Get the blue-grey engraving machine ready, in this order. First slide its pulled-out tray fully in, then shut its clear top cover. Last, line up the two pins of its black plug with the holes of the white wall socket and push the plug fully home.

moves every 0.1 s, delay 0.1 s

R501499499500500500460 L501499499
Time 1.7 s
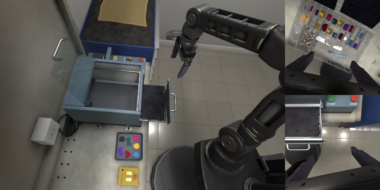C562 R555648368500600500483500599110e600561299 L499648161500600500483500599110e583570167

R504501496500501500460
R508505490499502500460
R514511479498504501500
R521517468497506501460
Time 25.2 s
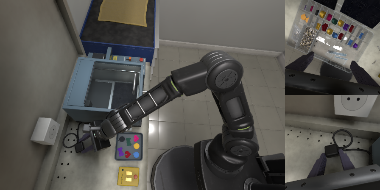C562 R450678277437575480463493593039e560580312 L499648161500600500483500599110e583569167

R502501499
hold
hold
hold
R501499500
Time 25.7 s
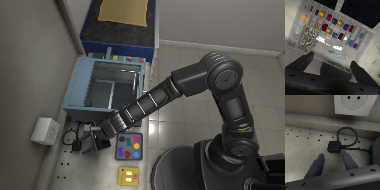C562 R450679276437575480463493593054e560580312 L499648161500600500483500599110e583570167

hold
hold
hold
R501498500
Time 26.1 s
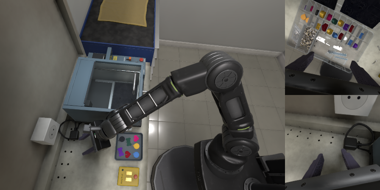C562 R450679276437575480463493593054e560580312 L499648161500600500483500599110e583570167

R505494501500501499500
R509489503499503499496
R511484503499507498500
R511483502498511496500
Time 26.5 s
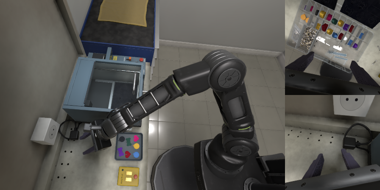C562 R452677277437575481465494593054e562579312 L499648161500600500483500599110e583570167

R505487499497520493500
R499492497497529491500
R496493495497533491500e484502477
R497494495497534492500e479507479
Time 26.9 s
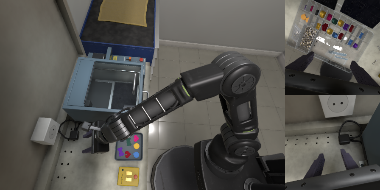C562 R454671277441581496493501600050e563574304 L499648161500600500483500599110e583570167

R497495495497535493500
R497495494498535494500
R497497493499535496500
R497499494501535499500
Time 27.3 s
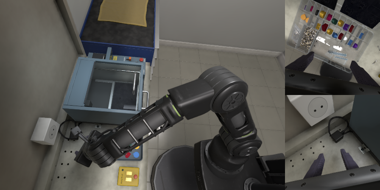C562 R452669275455587520545503589050e554578294 L499648161500600500483500599110e583569167

R498500494503535500500
R498500494503534501500
R498500495503527501500
R499500497502519501500e486521474
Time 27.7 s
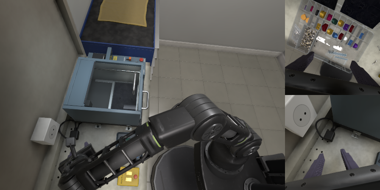C562 R450669272473587541585501553050e542588279 L499648161500600500483500599110e583569167

R501499498501510501500
hold
R501499501
R501500501500500500500
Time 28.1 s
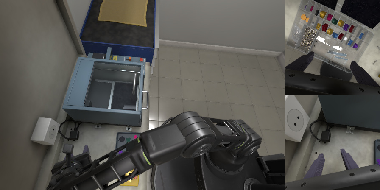C562 R450669271481586547593501537050e539593272 L499648161500600500483500599110e583569167

hold
R500499502500500500503
R496500508500501501500
R492502514499503502500e497506497
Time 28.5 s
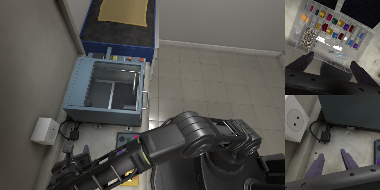C562 R449669271481586547593500537050e539593272 L499648161500600500483500599110e583569167

R488504521498505502500e494510499
R485505525498507503500
R484506528498507503500
R486507525498506503500
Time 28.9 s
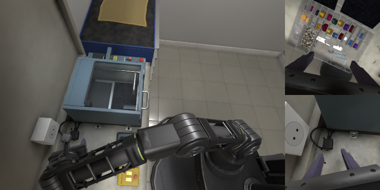C562 R444671280482586547595504530053e536597273 L499648161500600500483500599110e583570167

R490510520
R495513513
R497514509
R498512507
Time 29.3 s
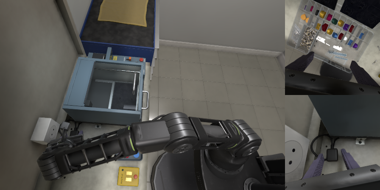C562 R439676288482587546597507524053e533603275 L499648161500600500483500599110e583569167

R500507505
hold
hold
R501499500500501500460
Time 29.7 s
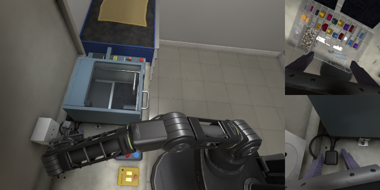C562 R438680290482587546597507525053e532604276 L499648161500600500483500599110e583569167

R501499500500501500460
R501499500500500500460
R501499500500500500460
R501499500500500501460
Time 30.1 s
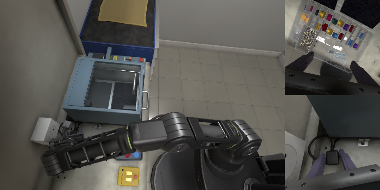C562 R438680291482587547597507524039e532605276 L499648161500600500483500599110e583570167

hold
hold
hold
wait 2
R501500499
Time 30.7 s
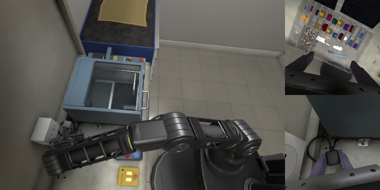C562 R438680291482587547597508524035e532604276 L499648161500600500483500599110e583570167

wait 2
R501500500
hold
R501499500
R503492500499501501500
R505483500498503504500
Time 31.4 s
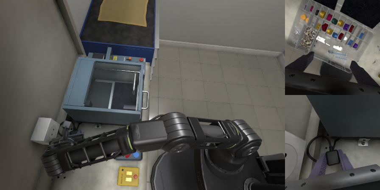C562 R438679290482587547597508524035e532604276 L499648161500600500483500599110e583570167

R507473500496508509500
R508468499493513515500
R508471497488518521500
R507478497485522525500
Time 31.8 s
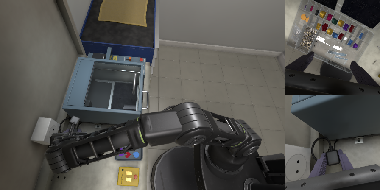C562 R441668290473586543596527507035e538593278 L499648161500600500483500599110e583570167

R505484496482524526500
R504487496480524526500
R504489496477524525500
R504491496477522523500
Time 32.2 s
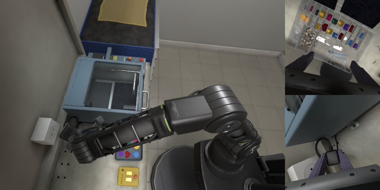C562 R442662288452582532573557463035e551578283 L499648161500600500483500599110e583570167

R503494496481517517500e518486485
R502495497486512511500e513490470
R501494497488509509500e510494471
R502495499489509509500e509496476
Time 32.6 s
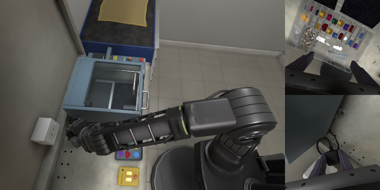C562 R443660286440577523547557433035e560571278 L499648161500600500483500599110e583569167

R502494499487510510500e509497480
R501494497479514514500e510497484
R499493496472517518500e508496493
R494492497469518518500
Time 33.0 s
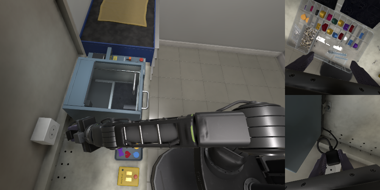C562 R443658285430569515523542412035e565570270 L499648161500600500483500599110e583570167

R490492498469516516500
R490494499475512512500
R492495499483507508500e496502528
R496496499492503504500e497502519
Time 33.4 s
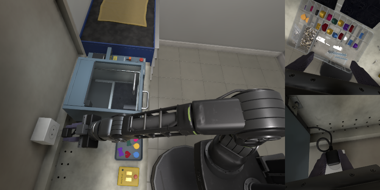C562 R439655285418557505497505400035e565569276 L499648161500600500483500599110e583569167

R500497500e499501508
Re499500502
hold
R501499499499500500500
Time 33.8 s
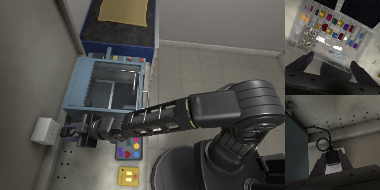C562 R438655285417555504495500400035e565569281 L499648161500600500483500599110e583570167

R500498499499500501500
R497496499500500502500
R496496499500501502500
R496497499
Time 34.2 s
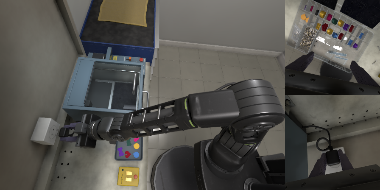C562 R437654284416554504495500400035e564569282 L499648161500600500483500599110e583569167

R497498500
hold
hold
hold
R499498500
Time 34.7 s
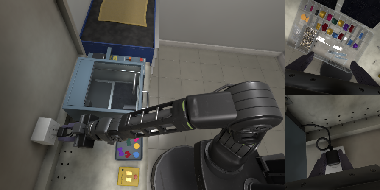C562 R435654284416554505494500400035e563570281 L499648161500600500483500599110e583569167

R497498500
R496499500
R495499500
R493499500e493505502
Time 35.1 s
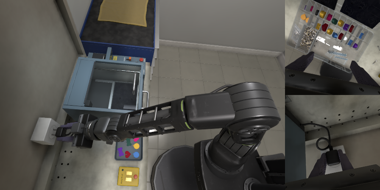C562 R434654284416554505494500400035e562570281 L499648161500600500483500599110e583569167

R491499500e492505502
R488499500e491506500
R486499500e490507499
R487499500501500501500e491506499
